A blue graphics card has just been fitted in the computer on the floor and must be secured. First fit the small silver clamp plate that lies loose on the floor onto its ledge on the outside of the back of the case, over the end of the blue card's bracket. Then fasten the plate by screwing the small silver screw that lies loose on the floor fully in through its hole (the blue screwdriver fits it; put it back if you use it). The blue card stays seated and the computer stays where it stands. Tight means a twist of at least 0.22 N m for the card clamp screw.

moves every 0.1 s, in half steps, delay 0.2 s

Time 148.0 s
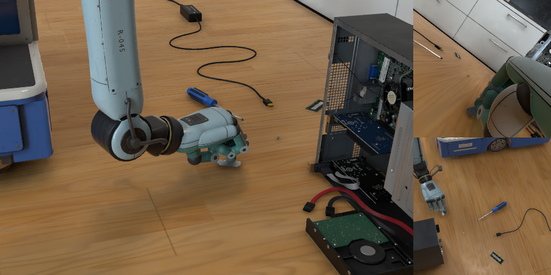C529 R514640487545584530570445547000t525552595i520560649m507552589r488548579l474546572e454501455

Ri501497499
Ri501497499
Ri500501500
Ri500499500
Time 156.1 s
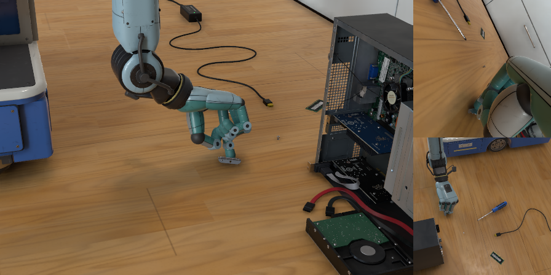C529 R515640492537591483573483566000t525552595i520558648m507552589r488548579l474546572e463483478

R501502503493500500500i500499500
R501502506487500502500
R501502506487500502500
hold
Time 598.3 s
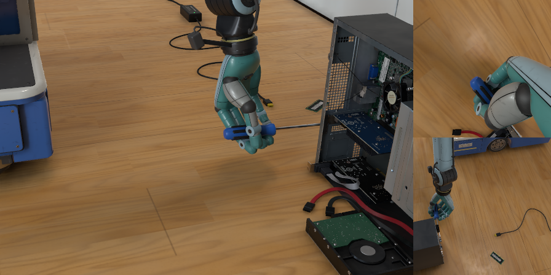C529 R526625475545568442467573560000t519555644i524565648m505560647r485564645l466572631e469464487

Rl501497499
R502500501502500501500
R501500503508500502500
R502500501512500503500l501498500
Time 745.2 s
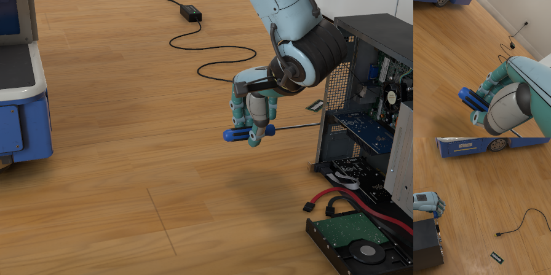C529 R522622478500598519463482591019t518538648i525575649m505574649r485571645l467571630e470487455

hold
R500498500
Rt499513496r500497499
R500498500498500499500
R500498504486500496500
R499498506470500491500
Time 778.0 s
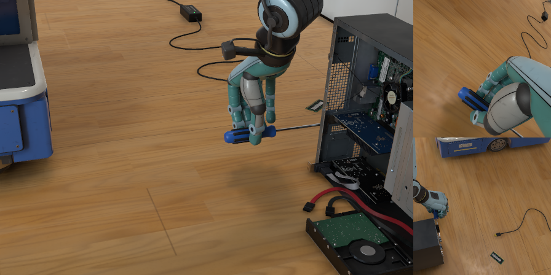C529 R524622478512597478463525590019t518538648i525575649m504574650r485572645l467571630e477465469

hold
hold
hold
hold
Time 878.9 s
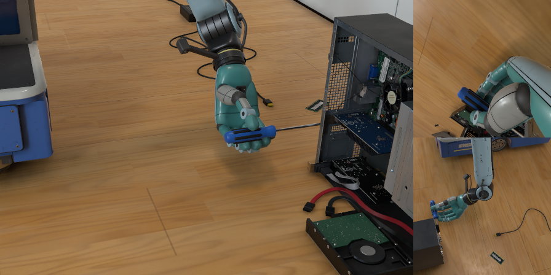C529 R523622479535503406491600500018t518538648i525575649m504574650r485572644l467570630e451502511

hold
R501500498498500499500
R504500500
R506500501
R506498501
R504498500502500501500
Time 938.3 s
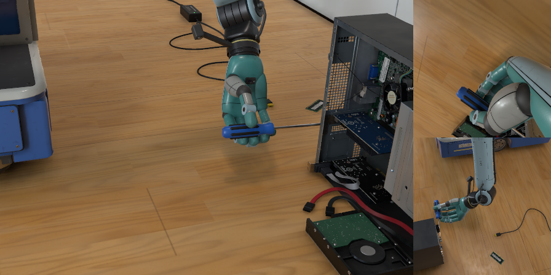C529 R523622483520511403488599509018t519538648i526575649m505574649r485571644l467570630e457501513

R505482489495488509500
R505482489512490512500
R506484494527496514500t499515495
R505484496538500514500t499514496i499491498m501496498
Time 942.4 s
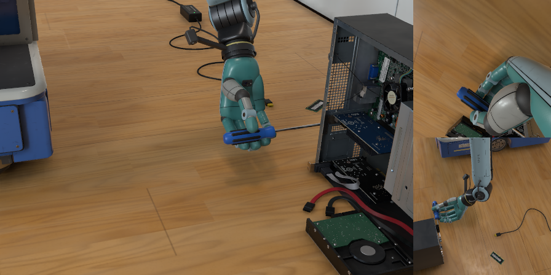C529 R523623481526523406487597521018t519538648i526575649m505574650r485572644l467570630e462488511

R503488502474500505500t499516495i499491497
R502500504463500496500
R502506504461498490500t498514496i499491498
R501512503472498485500
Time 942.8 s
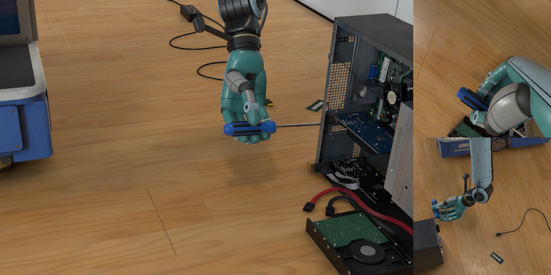C529 R523620481524517405481597512018t519539648i526575649m505574650r485572644l467570630e461492512

R501514503484498483500
R499514502i499492497
R499508502t499512496r501499500
Ri500493498
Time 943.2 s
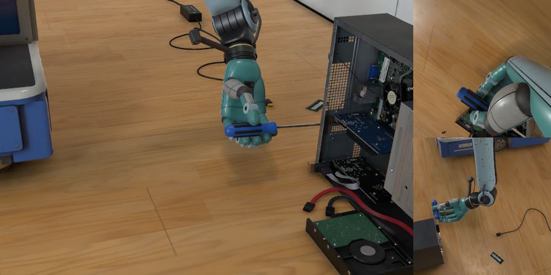C529 R524621481525504403488599501018t518538648i525575649m505574650r485572644l467570630e455504513

hold
Rt499514496i500492498r500498499
Rt499516495i499490497
R500500500503500499500
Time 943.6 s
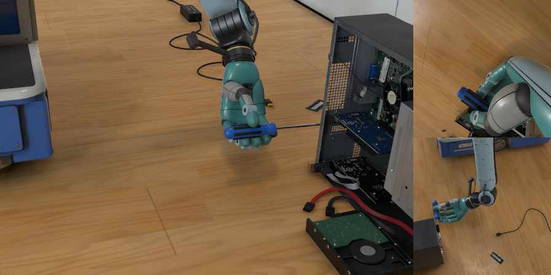C529 R524622481526503403490599500018t518538648i526575649m505574650r485572644l467570630e454504513

R503498499512500503500
R503494499522500506500
R503490499530500509500
R503488499534500509500
R504488498536500510500
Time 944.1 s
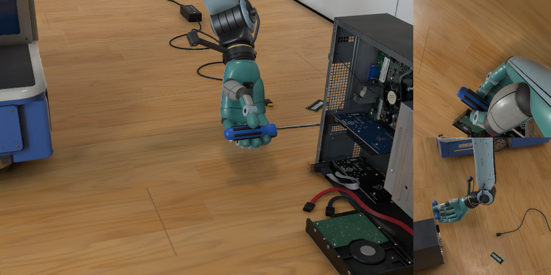C529 R524622481526512404487599509018t518538648i525575649m505574650r485572644l467570630e458497513

R506490499534502509500
R506492499525502509500m500494497r500499500
hold
hold
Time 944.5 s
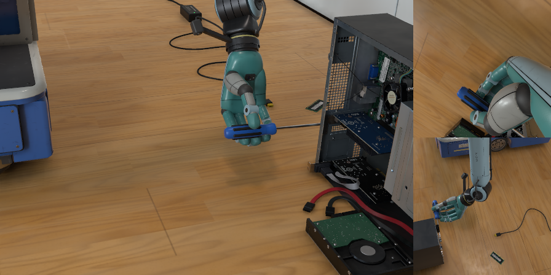C529 R524622481525529408482595525018t519538648i526575649m505574650r485572644l467570630e465484510

hold
Rt500517495r500498499
hold
R504496500504500500500
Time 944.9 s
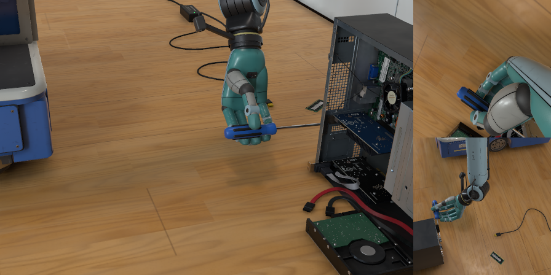C529 R524622481524532408481594528018t519538648i526575649m505574649r485572644l467570630e466482509

R503494499516500505500
R504492498530500509500
R505490496542500512500
R506488494548500513500
R504488493550500514500
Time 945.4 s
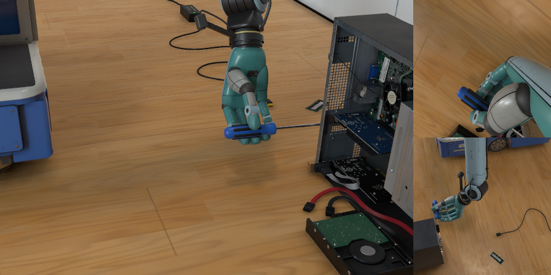C529 R524621481523540411478591536018t519539648i525575649m505574649r485571644l467570630e469476506

R505488491550500514500
R506490490550502514500
R506490490552502515500t499516495r500499500
R506490490552502515500
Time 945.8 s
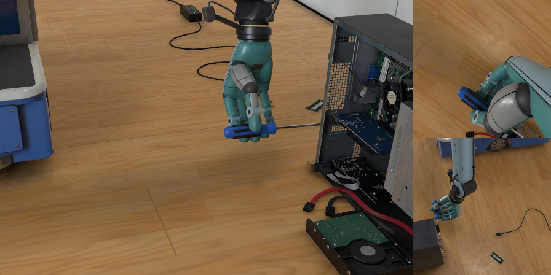C529 R524621481519563425471577557018t519539648i525575649m505574649r485571644l467570630e475466497

R507492488552500515500
R507492488550500514500
R507494488550500514500
R506496490552502515500
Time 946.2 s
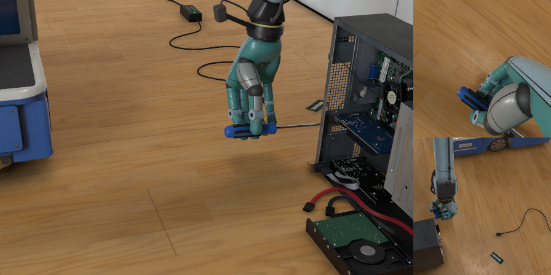C529 R524621480513581443466557575018t519539648i525575649m505574649r485571644l467570630e478462485

R506496490552502515500
R506496490553502514500
R506496490553500514500
R507498488553500514500
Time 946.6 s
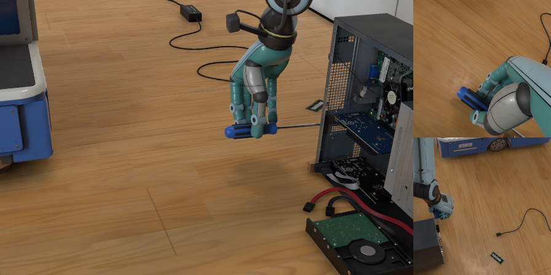C529 R524621480505594466463533587018t519539648i525575649m505574649r485571644l467570630e478466474

R507500488552500515500
R507500488550500514500
R509500489550500514500
R509500489544500513500e427658462
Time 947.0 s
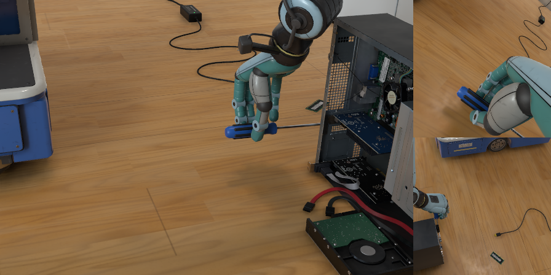C529 R524621479497600492461506592018t519539648i525575649m505574649r485571644l467570630e475478463

R505498491534500509500e426646475
R503496495e445602487
R501496498t497516495m500494498
hold
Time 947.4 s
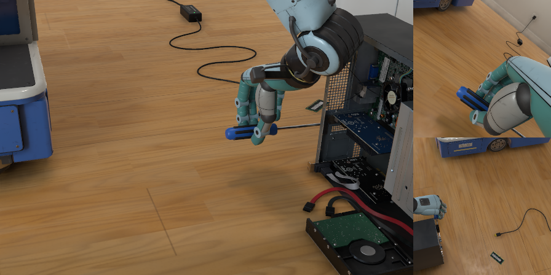C529 R525621479490599514461484591018t519538648i526575649m505573649r485571645l467570630e465499459

hold
hold
R501504503505504491500e518464490
R499512506506508483500
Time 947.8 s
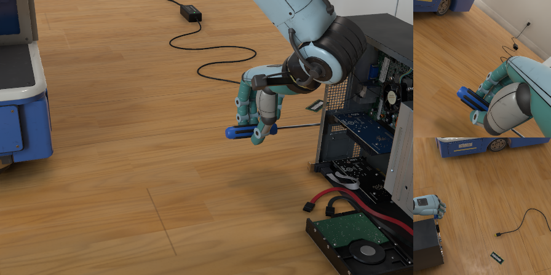C529 R525621479490598516461481590018t519538648i525575649m504573649r485571645l467570630e463502458

R499512506510510483500
R498508503514508490500
R500502500517506496500
hold
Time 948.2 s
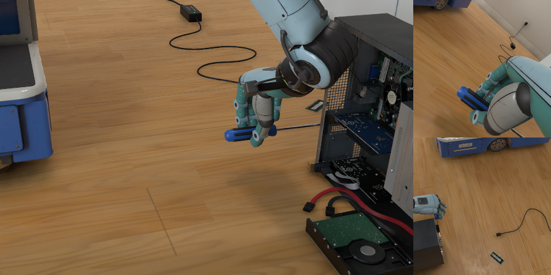C529 R524623480497598520463480591018t519538648i526575649m504574649r485572645l467570630e466495456

Rt497515496
R503498499503500499500
hold
Rt497514495i500491497m501495498
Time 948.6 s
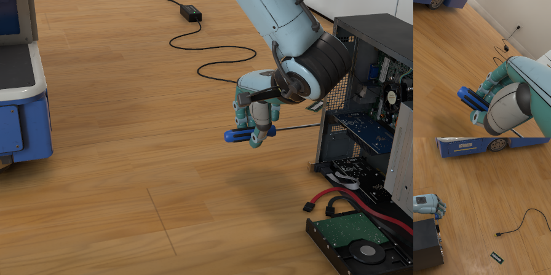C529 R524623480498597526465475590018t519538648i525575649m504573649r485572645l467570630e464499455

Rt497513496i500492498
R503496499497498501500t497512496
R503492499491496504500t497513496
R502488497484494507500t497514496m500495498
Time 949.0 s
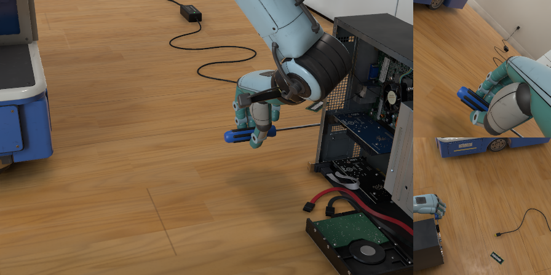C529 R524623480498597526465475590018t519538648i526575649m505573649r485572645l467570630e464500455

R500486496479494508500
R498488496479494508500
R494490499
R491494499487498502500
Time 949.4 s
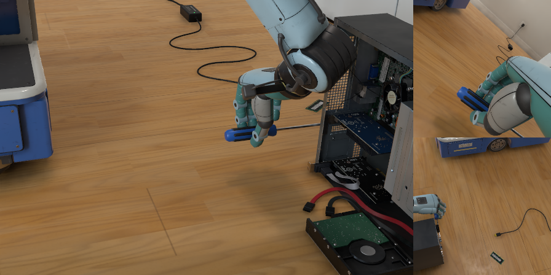C529 R524622479494598518463481591019t518538648i526575649m505573649r485572645l467570630e467494457

R490498501489498498500t498513496
R495496504483500494500
R494498506472500492500
R496496510462500489500t500513496i499494498m500496498
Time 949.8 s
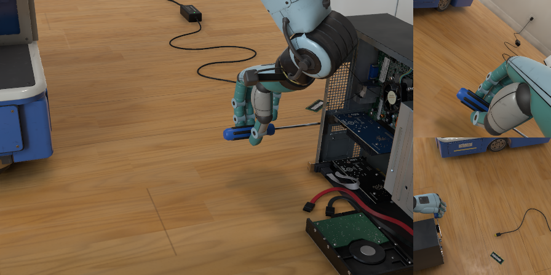C529 R523621478493599511462487592019t517537648i526574649m505574649r485572645l467570630e470487459

R495496511456500487500
R495496511452498487500
R495498511450498486500t500514496i500493498m500495498
R496498510450500486500t500516495i500492497
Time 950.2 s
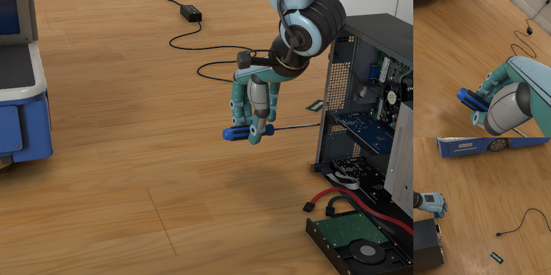C529 R523621479499600492462507592019t518538648i525574649m505574649r485572645l467570630e475473465

R495498511451500484500i500491497
R495500511451500484500
R497500512451498484500t501518495m501494498r500498499
R497502512453500485500
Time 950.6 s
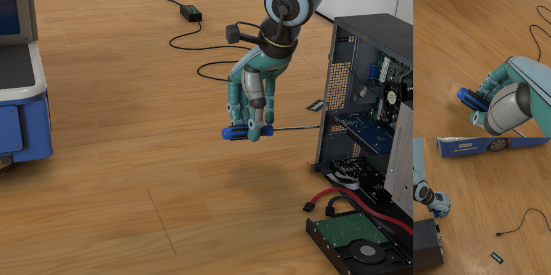C529 R522621479506594466464534587018t518538648i526574649m504574649r485572645l467570630e477464476

R498502511453500485500
R500504512451500484500
R500504512451498484500t500517495
R500506512451498484500
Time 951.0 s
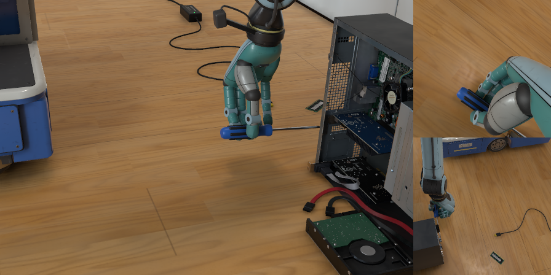C529 R522621479513582444467557575018t518538648i526575649m505574649r484572644l467570630e477462487

R499506509451500484500t500516495
R499508509449500483500t500515495i499492498
R500508507449500483500
R499510506449498483500
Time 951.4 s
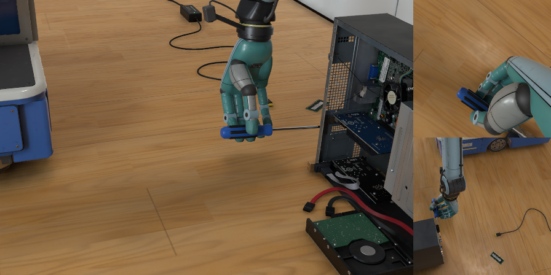C529 R522621480519564426472576558018t518538648i526575649m505574649r484572644l467570630e473467498

R501508506449498483500
R500508504449498483500
R501508506449500483500
R502510504449500483500
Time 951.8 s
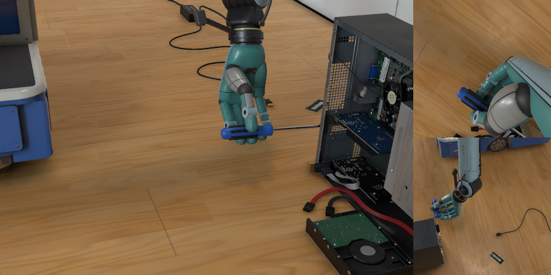C529 R522622480524541412479590537018t518538648i526575649m505574649r484572644l467570630e466478507

R502510504449500483500
R501508503456500484500t501516495i499491497m500494498
hold
R497500501483498494500
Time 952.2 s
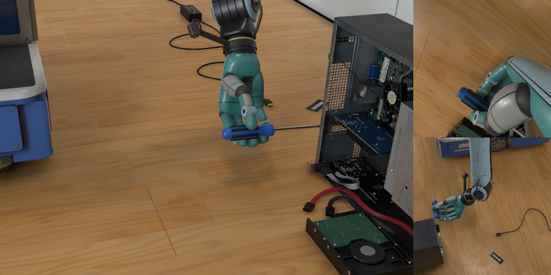C529 R523622480526516405487598513018t518538648i526575649m505574649r484572644l467570630e458496512

hold
hold
hold
R500500500
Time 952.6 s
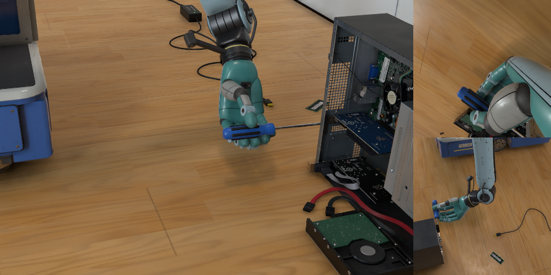C529 R523622481527505404490599503018t518538648i525575649m505574649r484572644l467570630e455501513

hold
hold
R502502497501496498500
R503504495503494499500
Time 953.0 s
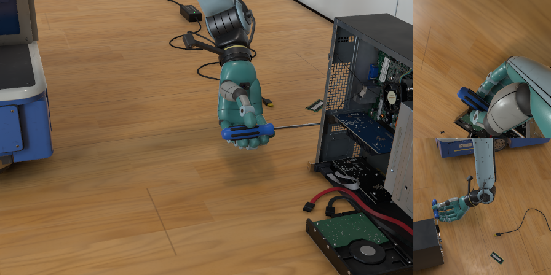C529 R522622481527505404490599502018t518538648i525575649m505574649r484572644l467570630e455501513

R503504495503494499500
hold
R500502500
hold
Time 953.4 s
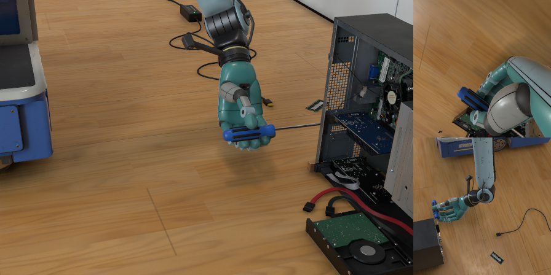C529 R523623480529506405490599503018t519538648i525575649m505574649r484572644l467570630e455500512

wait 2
R502498501
R504498500
hold
R504498500
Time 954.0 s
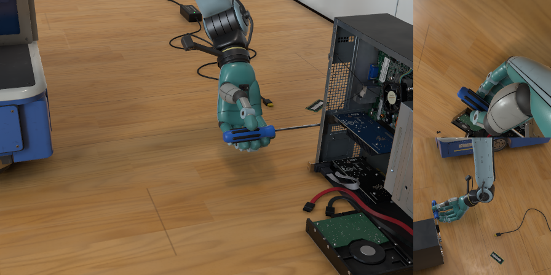C529 R523623480530506405490599503018t519538648i525575649m505574649r484572644l467570630e455500512

hold
hold
R502506501501500494500
R502512501505500489500
R502510501514500492500
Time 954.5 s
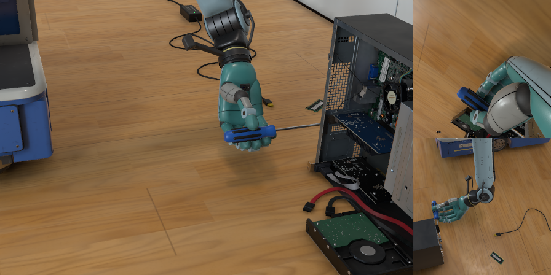C529 R523623480530506405491600503018t519538648i525575649m505574649r484572644l467570630e455500512

R502504501524498499500
R503496499532498506500
R503490499534500509500t499517495i500490497
R501484506525506513500
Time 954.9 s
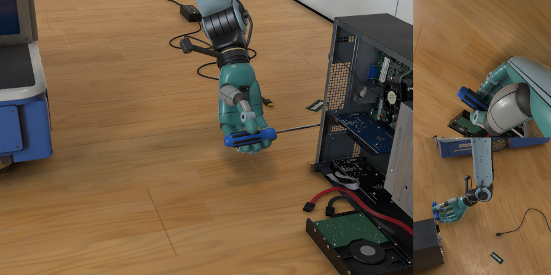C529 R523625480531514406493599513018t519539648i525575649m505574649r484572644l467570630e457495511

R502480513512510515500
R501486514495512509500
R501494510480508502500
R501502506470504496500t499516495
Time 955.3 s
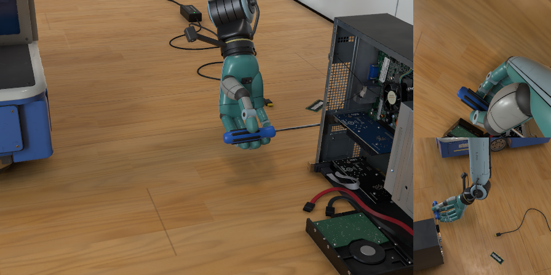C529 R523623481526525407487597522018t519539648i526575649m505574650r484572644l467570630e462488511

R502504504465500492500
R502496497471494498500
R502488489482488506500
R505482489501490510500
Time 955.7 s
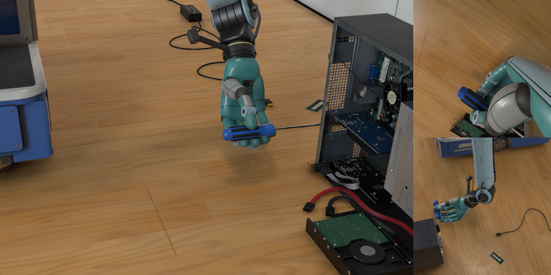C529 R523623482525509404489599507018t519539648i526575649m505574649r484572644l467570630e456500513

R502484492518492513500
R503488495529498511500t499515496i499491498r501499500
R502490497534500509500
R501506498530502497500
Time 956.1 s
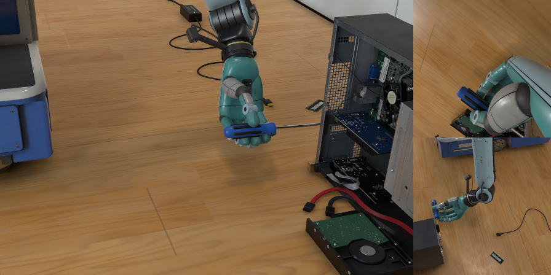C529 R524621480529514405483598510018t519539648i526575649m505574650r485572644l467570630e459493512

R500522500521502485500t498514495
R500528500504502479500t498512496i500492497
R502522501485500482500t498511497i500493498
R501514503472500485500m500495498
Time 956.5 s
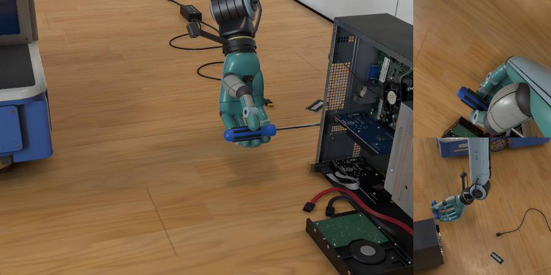C529 R524623480529525408487597522018t519538648i526575649m505574650r485572645l467570630e462487510

R501508503467500489500t499513496i499492498
R501498503473500495500m500495498
R501488503481500505500
Rt498512497
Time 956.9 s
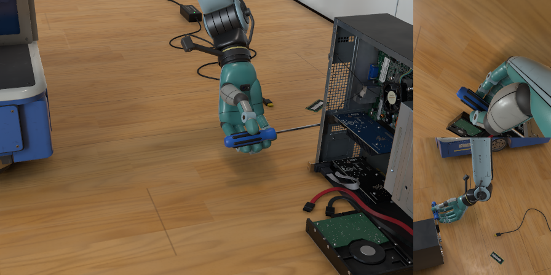C529 R524625480530509405494600508018t519538648i526575649m504574650r485572645l467570630e456499512

hold
hold
R502496501
Rt499511497i500493498
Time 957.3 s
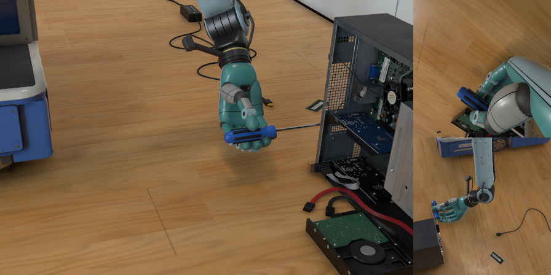C529 R523623480529506405491600503019t519538648i525575649m504574650r485572645l467570630e455501512

hold
Rt499510497i500494498
R500498507500504500500r499500500
R501498514502510501500
R501498514512510503500
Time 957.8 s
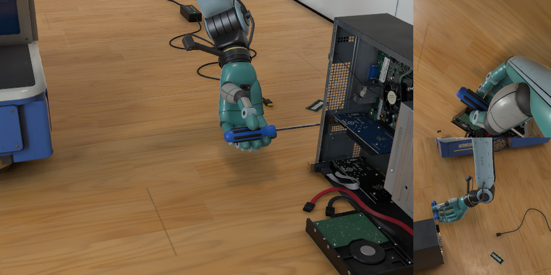C529 R524623480529506405491600503019t519538648i526575649m504574649r485572645l467570630e455501513

R501494510522506506500t499512496i499493498r500499500e525450494
R502492504532504508500t498513496
R503490499534500509500i499492498
R505490484528490508500t499515496i499491498m500494498r501498499
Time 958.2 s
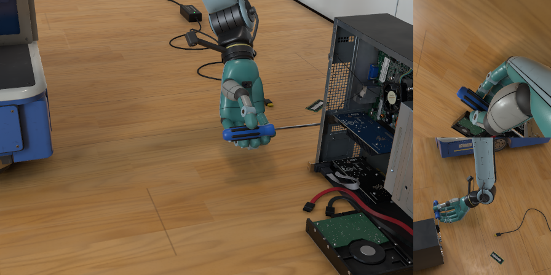C529 R523623482525514404489599512018t519538648i526575649m504574650r484572645l467570630e457496512

R505494473514480504500
R504498474497480498500m501494497
R503502483481486493500t498514496r500499500
R503506495471494489500t498512496i500492497
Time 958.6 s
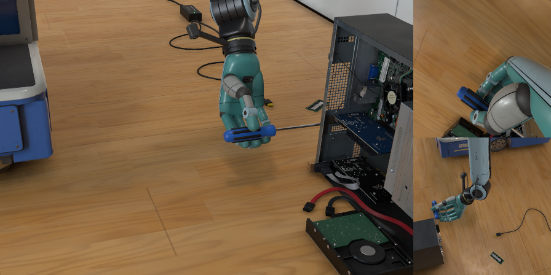C529 R524622479531524408485597520018t519538648i525575650m504574650r485572645l467570630e461486509

R502508501468498487500t498511497i500493498m500495498
R499512509476504485500
R498514515491510485500t498513496
R498510515508510491500i499492498
